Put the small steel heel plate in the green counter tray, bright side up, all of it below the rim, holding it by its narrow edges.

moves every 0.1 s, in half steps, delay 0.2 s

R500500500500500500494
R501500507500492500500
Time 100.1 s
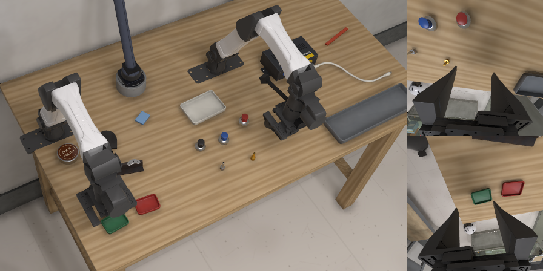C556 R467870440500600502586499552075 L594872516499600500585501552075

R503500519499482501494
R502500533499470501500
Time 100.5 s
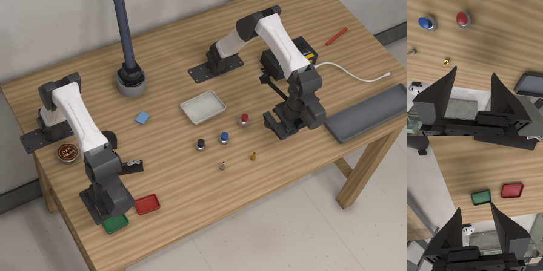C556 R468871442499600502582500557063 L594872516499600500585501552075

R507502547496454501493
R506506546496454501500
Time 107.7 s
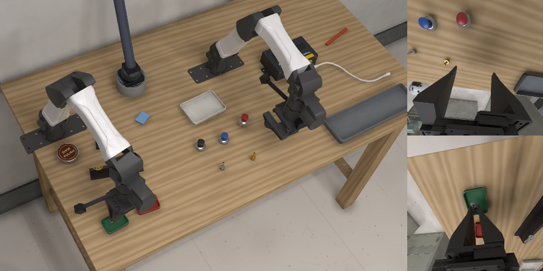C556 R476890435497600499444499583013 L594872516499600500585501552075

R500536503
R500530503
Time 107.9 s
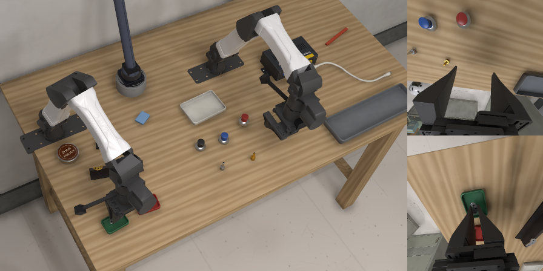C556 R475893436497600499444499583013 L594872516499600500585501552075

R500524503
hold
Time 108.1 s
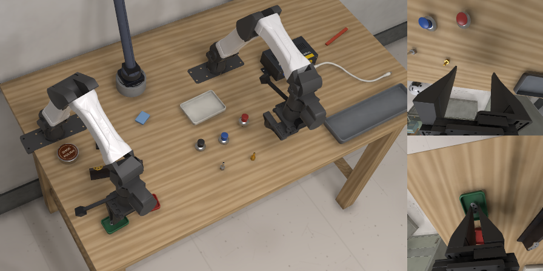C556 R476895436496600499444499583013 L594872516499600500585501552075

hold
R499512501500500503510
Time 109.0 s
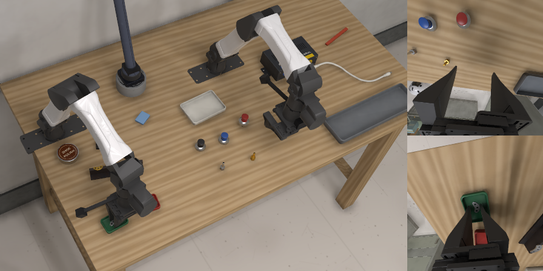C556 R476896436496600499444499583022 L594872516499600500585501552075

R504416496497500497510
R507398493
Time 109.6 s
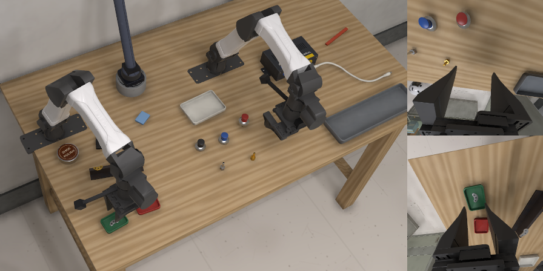C556 R475882436496600500444498583041 L594872516499600500585501552075

hold
R503482500
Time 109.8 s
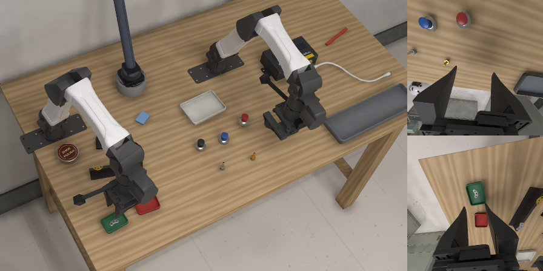C556 R475877436496600499444499583041 L594872516499600500585501552075

hold
hold
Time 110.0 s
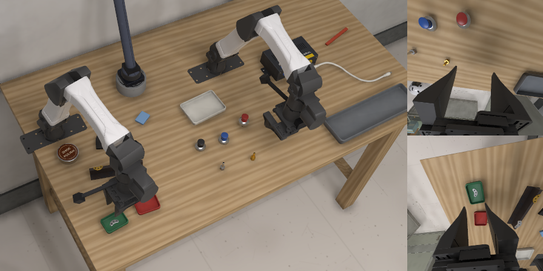C556 R475876436496600500444498583041 L594872516499600500585501552075

hold
hold
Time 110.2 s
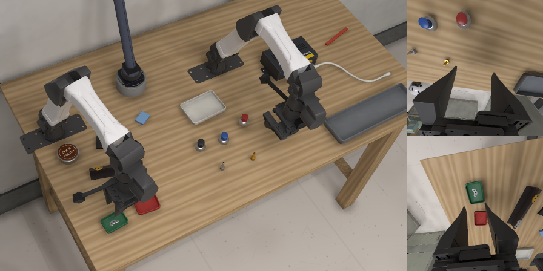C556 R475875436496600500444498583041 L594872516499600500585501552075

hold
hold
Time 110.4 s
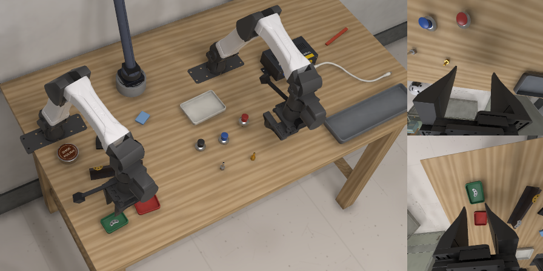C556 R475875436496600500444498583041 L594872516499600500585501552075

hold
hold
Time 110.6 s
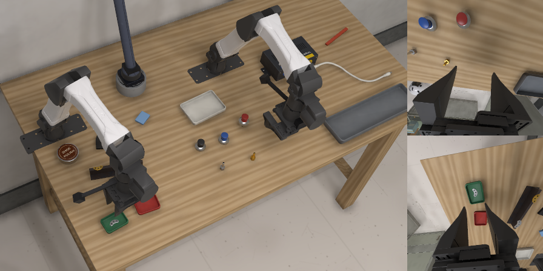C556 R475875436496600500444498583041 L594872516499600500585501552075

hold
hold
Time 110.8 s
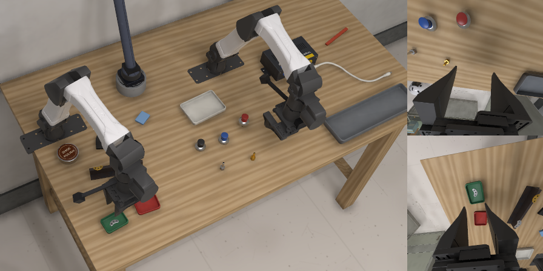C556 R475875436496600500444498583041 L594872516499600500585501552075

done
